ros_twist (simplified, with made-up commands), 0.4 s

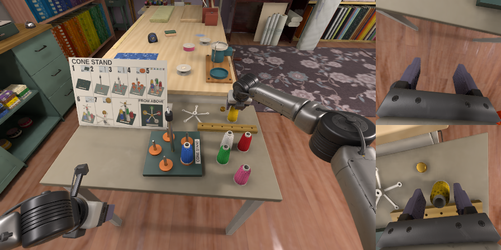R 730 -449 87, 37 -17 -91, -41 -91 0, 57. L 455 165 99, 30 -12 -95, -41 -91 -1, 66. Base. Head -20 47. Camera 235 -27 604, 64 -23 -73, -34 -94 0

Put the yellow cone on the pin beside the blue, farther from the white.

right_twist: {linear: {x: 0.000, y: 0.001, z: -0.020}, angular: {x: 0.00, y: 0.00, z: 0.00}}
right_gripper: {position: 0.057}
left_twist: {linear: {x: 0.000, y: 0.000, z: 0.000}, angular: {x: 0.00, y: 0.00, z: 0.00}}
left_gripper: {position: 0.066}
cmd_vel: {linear: {x: 0.000, y: 0.000}, angular: {z: 0.000}}
head: {pan: 0.00, tilt: 0.00}
